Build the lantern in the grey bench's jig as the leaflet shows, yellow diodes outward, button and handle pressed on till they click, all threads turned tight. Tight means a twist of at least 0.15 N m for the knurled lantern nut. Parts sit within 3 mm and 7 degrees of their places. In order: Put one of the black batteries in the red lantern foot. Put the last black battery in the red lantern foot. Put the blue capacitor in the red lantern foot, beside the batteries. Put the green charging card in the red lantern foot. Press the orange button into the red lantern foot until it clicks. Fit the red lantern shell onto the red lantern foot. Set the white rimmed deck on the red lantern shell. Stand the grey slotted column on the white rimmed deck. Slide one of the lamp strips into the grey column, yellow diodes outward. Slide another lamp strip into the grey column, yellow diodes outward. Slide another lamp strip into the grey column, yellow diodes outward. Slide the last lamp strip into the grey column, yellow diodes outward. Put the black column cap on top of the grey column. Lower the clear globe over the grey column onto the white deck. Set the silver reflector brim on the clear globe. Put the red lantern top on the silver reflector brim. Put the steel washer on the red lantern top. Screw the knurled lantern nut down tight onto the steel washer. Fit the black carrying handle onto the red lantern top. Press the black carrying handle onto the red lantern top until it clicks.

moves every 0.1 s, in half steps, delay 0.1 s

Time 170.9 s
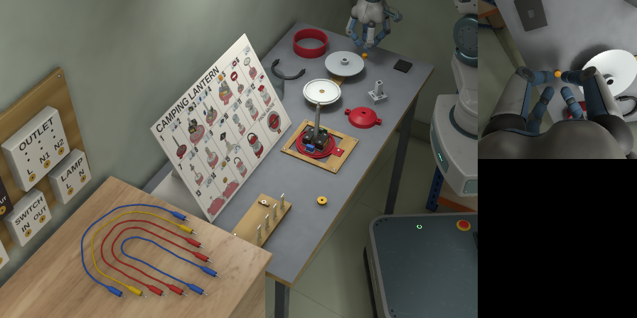C547 R590826681500600500400500502026t500477658i522500658m500523658r478500658e627713642

hold
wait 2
R500514500500504500500
R500530498500506500500
R498542498500506500500
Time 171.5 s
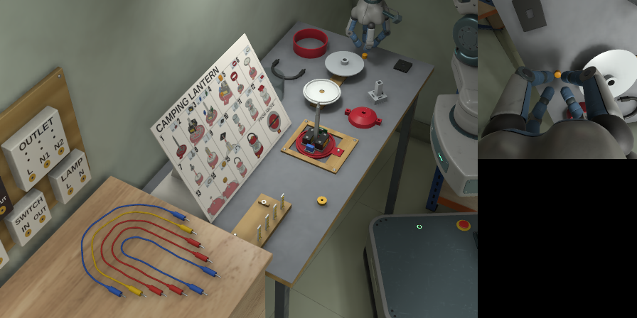C547 R590828681500600500400500504026t500477658i522500658m500523658r478500658e626713643

R500544498500506500500
R500534498
R500522500
R500510500
